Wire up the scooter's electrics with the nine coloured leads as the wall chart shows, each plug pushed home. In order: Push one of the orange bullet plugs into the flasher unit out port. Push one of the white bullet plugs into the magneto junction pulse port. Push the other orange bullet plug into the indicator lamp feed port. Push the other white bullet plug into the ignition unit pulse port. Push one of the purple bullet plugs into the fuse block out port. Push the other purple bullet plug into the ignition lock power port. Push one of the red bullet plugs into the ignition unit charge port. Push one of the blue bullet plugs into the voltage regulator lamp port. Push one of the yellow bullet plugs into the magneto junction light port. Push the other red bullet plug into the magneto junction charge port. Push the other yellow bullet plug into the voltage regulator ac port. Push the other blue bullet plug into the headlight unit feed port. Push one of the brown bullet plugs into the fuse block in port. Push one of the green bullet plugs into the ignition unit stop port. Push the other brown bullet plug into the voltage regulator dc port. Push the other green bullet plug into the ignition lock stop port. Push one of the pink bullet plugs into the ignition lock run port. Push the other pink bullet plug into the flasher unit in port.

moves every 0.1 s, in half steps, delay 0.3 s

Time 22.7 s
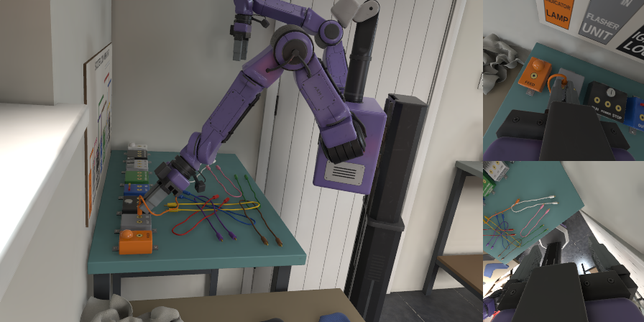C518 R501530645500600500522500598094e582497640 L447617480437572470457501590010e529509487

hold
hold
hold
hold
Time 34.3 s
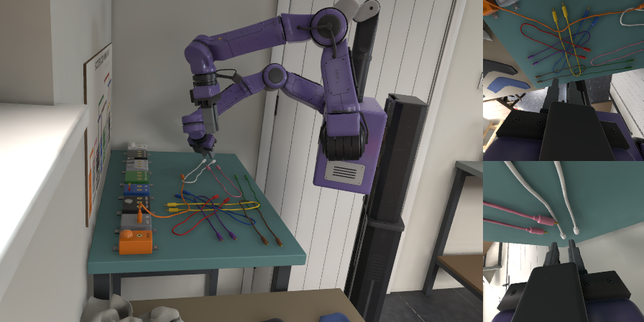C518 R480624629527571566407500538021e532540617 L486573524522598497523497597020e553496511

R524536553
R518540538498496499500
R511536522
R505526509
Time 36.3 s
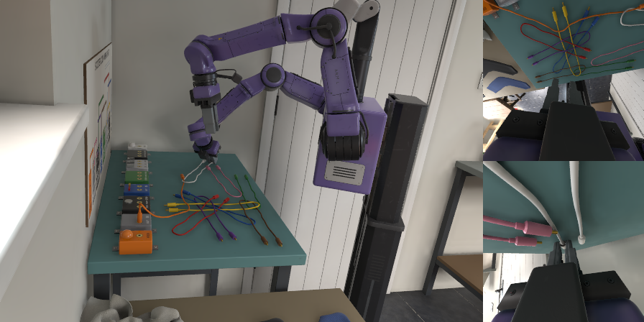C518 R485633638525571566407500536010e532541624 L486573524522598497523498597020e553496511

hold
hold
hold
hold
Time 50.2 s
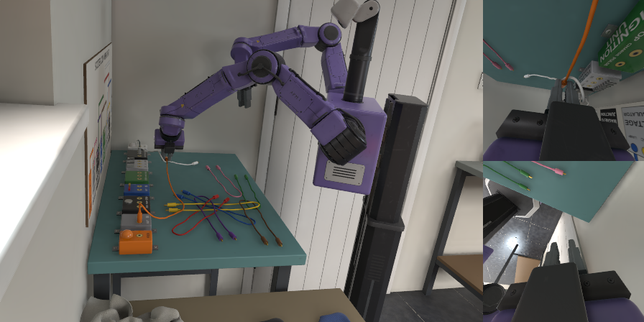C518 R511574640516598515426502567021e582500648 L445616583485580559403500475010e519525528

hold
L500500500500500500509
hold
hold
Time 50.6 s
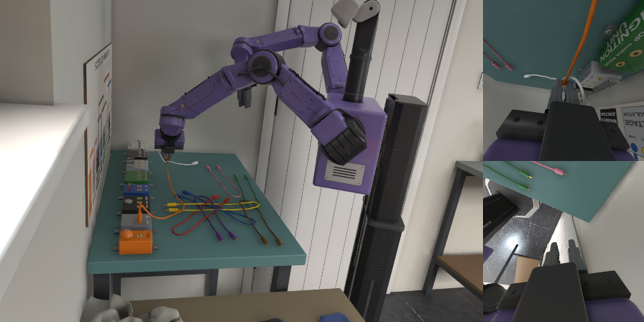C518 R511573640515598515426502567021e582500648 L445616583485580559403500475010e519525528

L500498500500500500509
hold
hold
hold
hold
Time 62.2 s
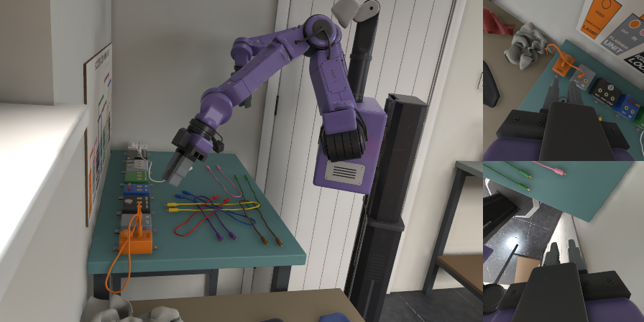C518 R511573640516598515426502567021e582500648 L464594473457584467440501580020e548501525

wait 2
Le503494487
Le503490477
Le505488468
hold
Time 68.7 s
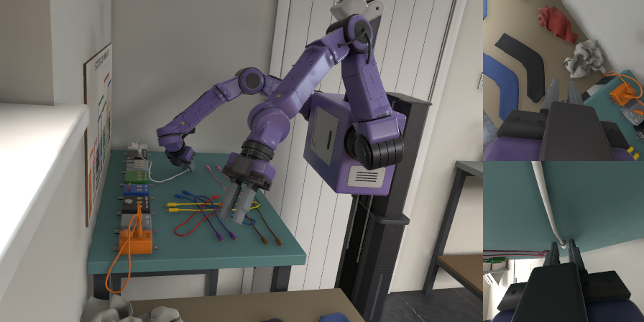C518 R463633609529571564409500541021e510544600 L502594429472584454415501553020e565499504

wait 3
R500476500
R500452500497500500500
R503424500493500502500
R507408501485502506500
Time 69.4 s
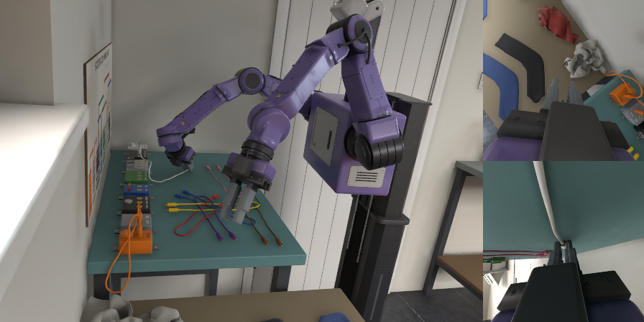C518 R463633610529571564409500541010e510544600 L502594429472584454415501553020e565499504

R510398503477506510500
R515396504467508515500
R517396504463508517500
R522398505459508518500e567404588
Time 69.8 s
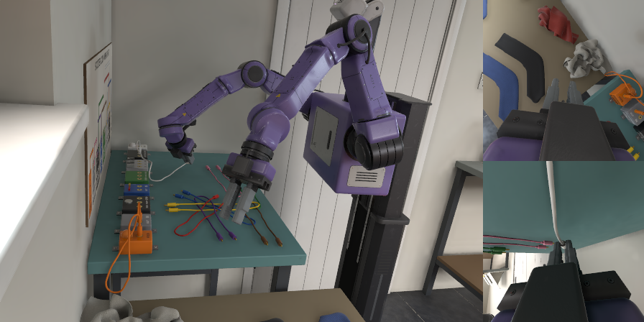C518 R463624609528573562409500541010e513536602 L502594429472584454415501553020e565499504

R522398505458508520500
R523396503458510520500
R520396501458510520500
R518396494458510523500
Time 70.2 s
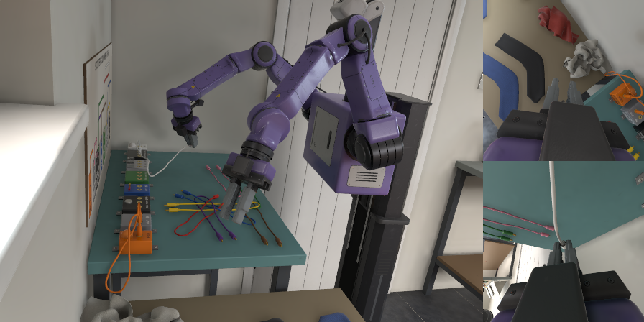C518 R466608610523585547410500544010e521520614 L502594429472584454415501553020e565499504

R502408476458510523500
R485426452457510524500
R463464431456508526500
R446502420456508526500
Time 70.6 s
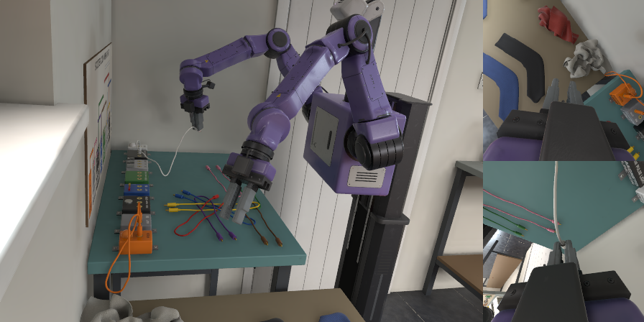C518 R469592610514596525413500549010e533510629 L502594429472584454415501553020e565499504

R434532416455510527500
R428546418456510529500
R423550420456510529500
R421550423458510530500
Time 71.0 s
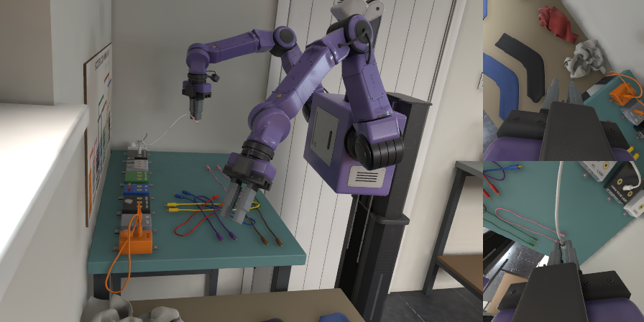C518 R465583602501600503415500553010e537509637 L502594429472584454415501553020e565499504

R417548425458510530500
R413544427456510532500
R410544430458510533500
R411544432458510533500
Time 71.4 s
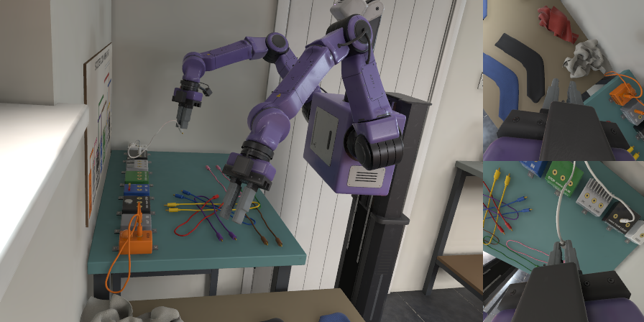C518 R452591588485596478418500558010e530518642 L502594429472584454415501553020e565499504

R414552438462508531500
R420560443463508529500
R434572451470506524500
R448580460476506520500
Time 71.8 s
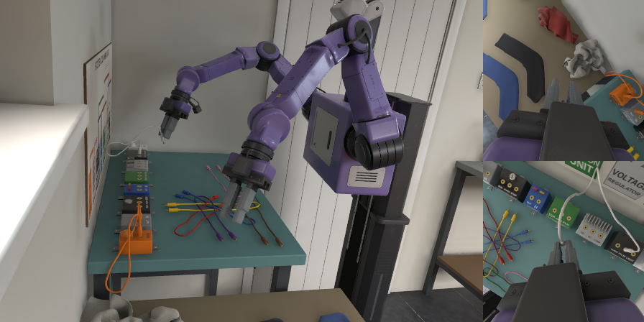C518 R440597578470587461421500561010e524524643 L502594429472584454415501553020e565499504

R465578474486504514500
R480570481
R489556488
R495540493
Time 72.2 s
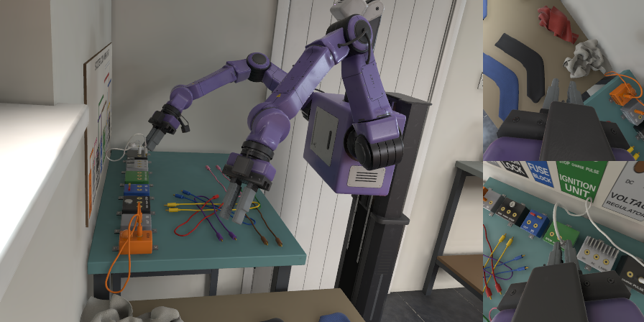C518 R429607570458575449423501564010e517536643 L502594429472584454415501553020e565499504

R498524496
hold
hold
hold
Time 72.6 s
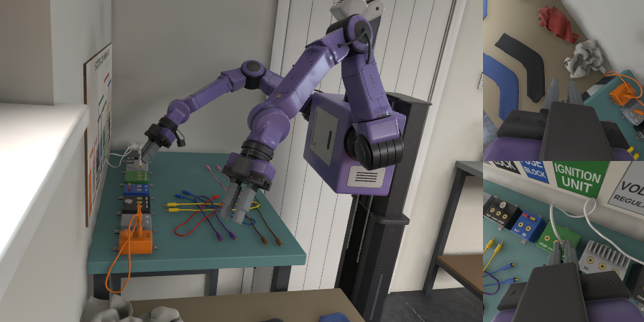C518 R426616568455572447424500565010e514542641 L502594429472584454415501553020e565499504

hold
R500506500
R499514502501500498500
R499520502
R499522502
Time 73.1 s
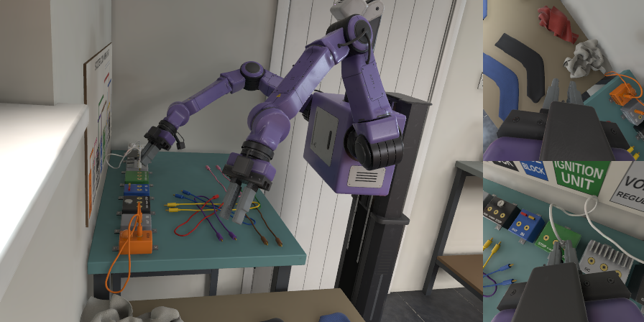C518 R426618567455572447424500565010e513543641 L502594429472584454415501553020e565499504

R500526500
R503528500
R502536501
R502540501
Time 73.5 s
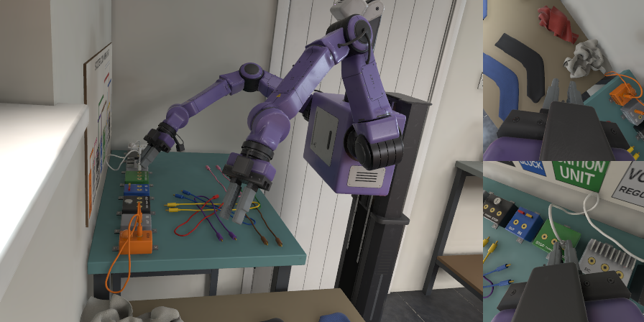C518 R426620568455572447424500565010e513544640 L502594429472584454415501553020e565499504

R502538501
hold
hold
hold
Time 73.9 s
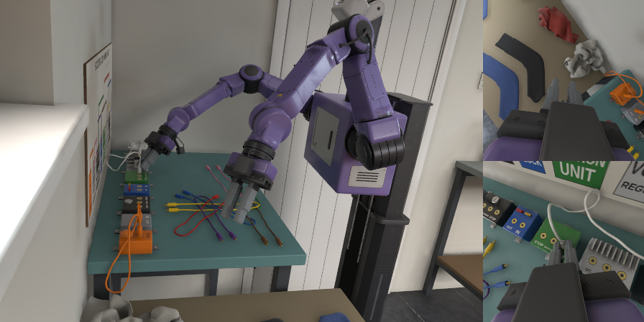C518 R426623568453571447424499565010e512546640 L503594429471584454415500553020e565499504

hold
R500516500
R500504500
R500502500
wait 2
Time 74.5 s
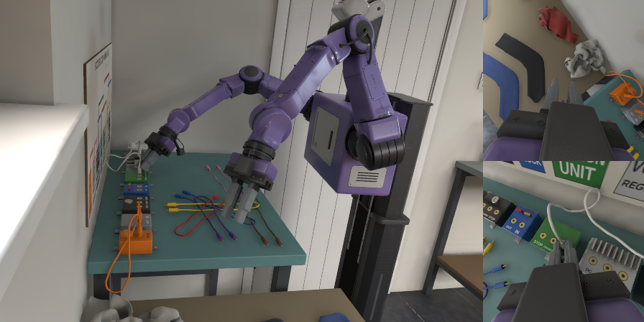C518 R426623568453570446424499565010e512547641 L503594429471584454415500553020e565499504

R500502500501500498510
R500502500501500498506
hold
R500500500500500500500
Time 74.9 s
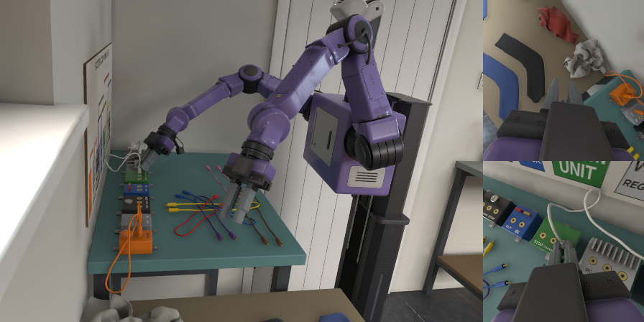C518 R426623568455572447424500565010e512546640 L502594429472584454415501553020e565500504

R503496503
R511484512
R520466524500500497500
R531440538502500494500e533444529
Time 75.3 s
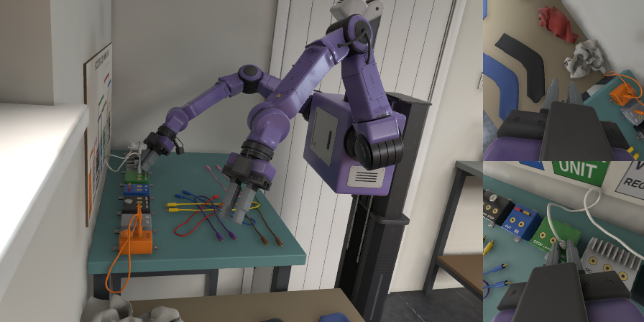C518 R426623568455572447424500565016e512546640 L502594429472584454415501553020e565499504

R539416547509500489500e544424528
R544396551517500485500
R542386547522500482504
R535390539522500482500
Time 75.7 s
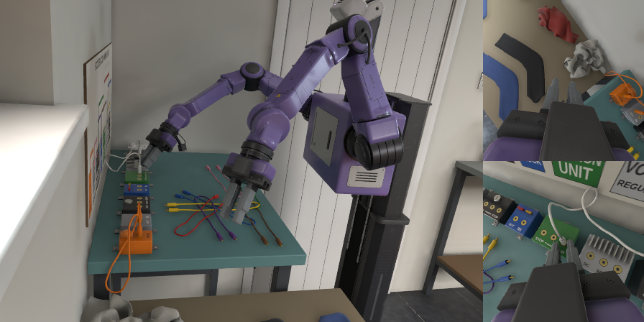C518 R428619570456573447424501565016e515543643 L502594429472584454415501553020e565499504

R526402531518500484500
R518432519512500489500
R508462512
hold
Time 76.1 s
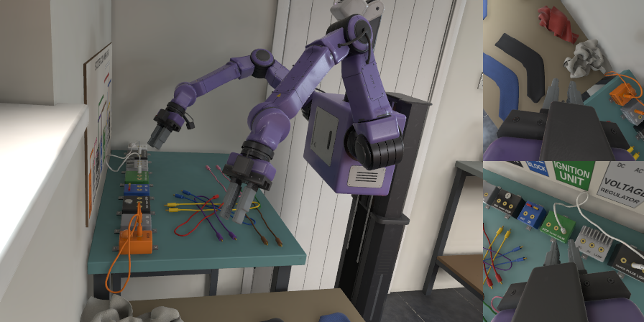C518 R435603578462580454424501565020e522529645 L502594429472584454415501553020e565499504

hold
hold
hold
R498500499502498501500
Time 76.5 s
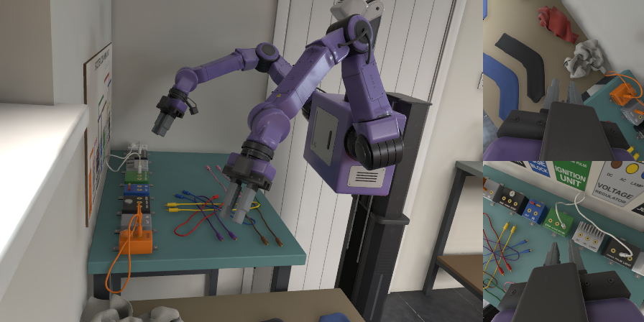C518 R437595580465584458424501565020e525525644 L502594429472584454415501553020e565499504

R493500497507494508500
R479498491515482523500
R461494478527468540500
R443486462540450561500e485496465
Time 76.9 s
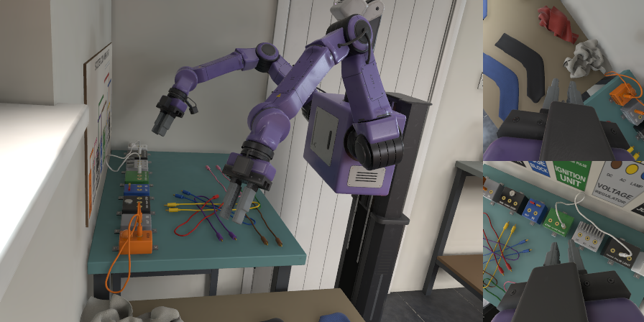C518 R436594580465584459424501565020e525525644 L502594429472584454415501553020e565499504

R432474437551432580500e481496454
R432462403561412599500e480496442
R444450362569392612500e479496431
R472442315572374623500e477498420
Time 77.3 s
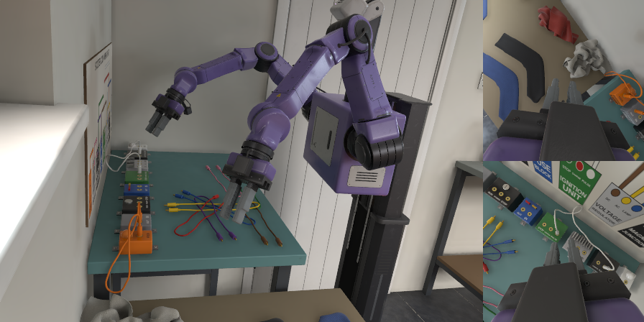C518 R430594577455581464416475549020e524524641 L502594429472584454415501553020e565499504

R515444272577356630500e479502411
R571460238578340633500
R631484225575328633500e484508402
R687518235572320628500e487514402
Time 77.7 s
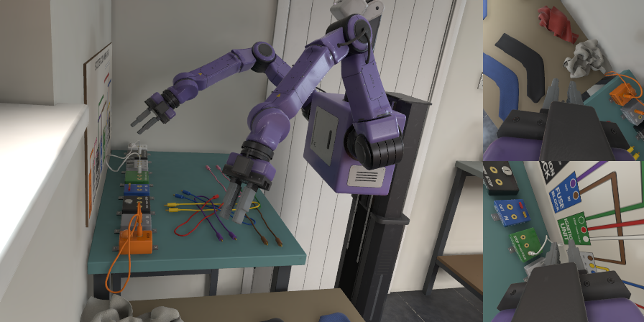C518 R422586556434561457438423485020e520524632 L502594429472584454415501553020e565499504

R732550266565318620500e488520407
R759584314558320609500e491526413
R764606369551326596500e494526418
R749616422544338582500e499524425
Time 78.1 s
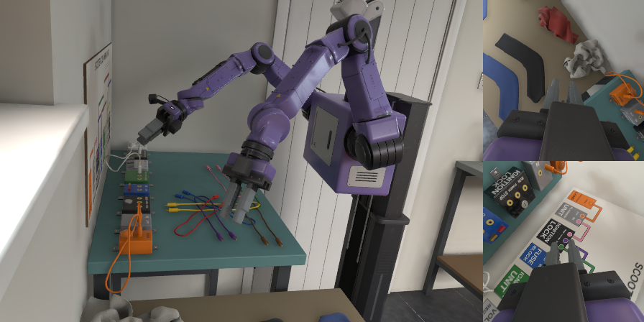C518 R440584515453544424536430438020e518524616 L502594429472584454415501553020e565499504

R718612463537354569500e500522433
R677602494531376554500e503520443
R635582512524402540500e503516456
R590560516517430527500e502512468
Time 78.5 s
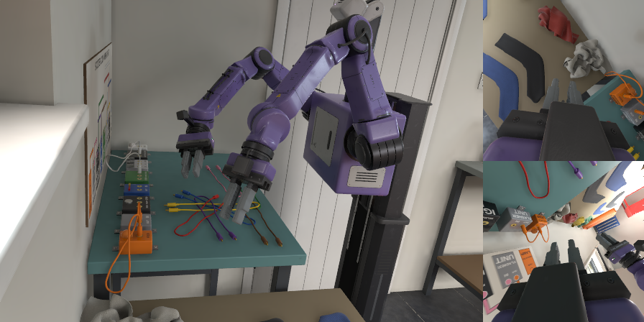C518 R479599494504556417597480491020e517528603 L502594429472584454415501553020e565499504

R554534513511458514500e502508481
Re500504490
R510506503
hold
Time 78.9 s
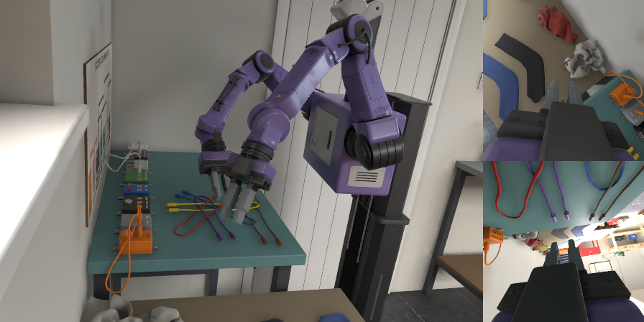C518 R500611495529569434592499540020e517530596 L502594429472584454415501553020e565499504

hold
hold
R500522500
R500546500
R499564502
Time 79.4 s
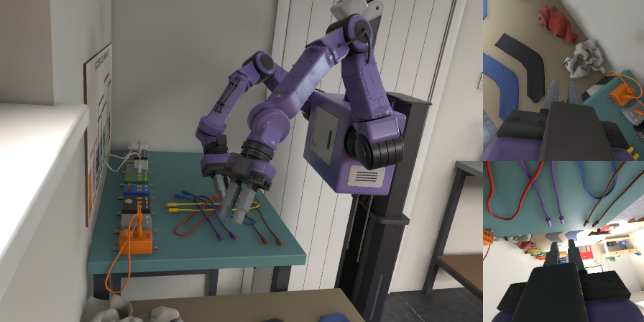C518 R502613495532571437589500545020e517531594 L502594429472584454415501553020e565499504

R499566502
R499548502
R502528501
R502510501499500502500
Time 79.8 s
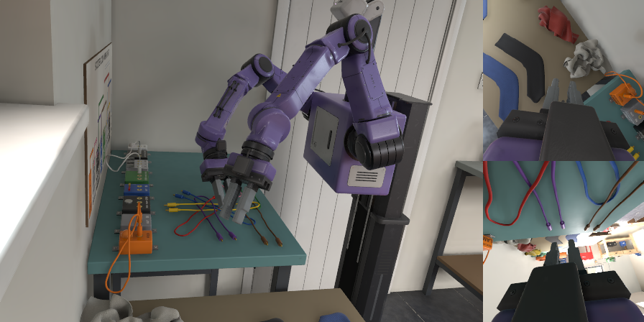C518 R502618495532571437589500545020e516534593 L502594429472584454415501553020e565499504

hold
hold
R500500500
R501502496
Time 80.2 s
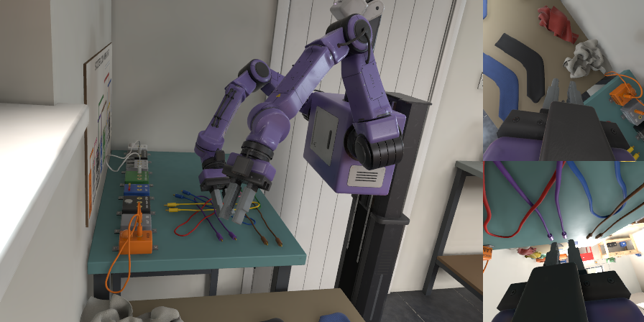C518 R502624495532571437589500545020e514538593 L502594429472584454415501553020e565499504

R512506479
R523514462
R530528450
R529540451498500499500
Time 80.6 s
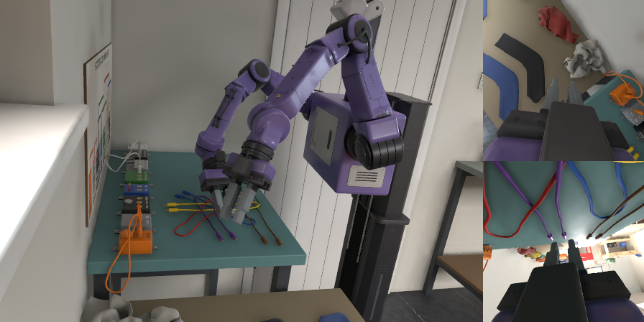C518 R502624495532571437589500545020e514538593 L502594429472584454415501553020e565499504

R523542465
R512536479
R506524492
hold
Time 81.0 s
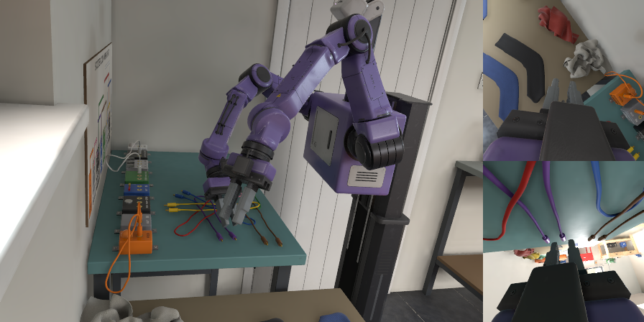C518 R506628488532571437589500545020e515541588 L502594429472584454415501553020e565499504

hold
R500502500
hold
hold
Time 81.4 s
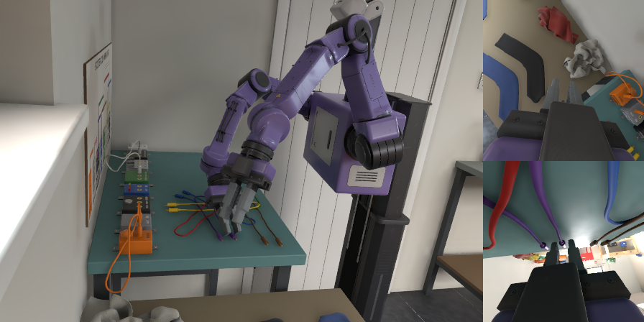C518 R507632487532570436589500545020e515545585 L502594429472584454415501553020e565499504

R500500500500500500480
hold
hold
hold
hold
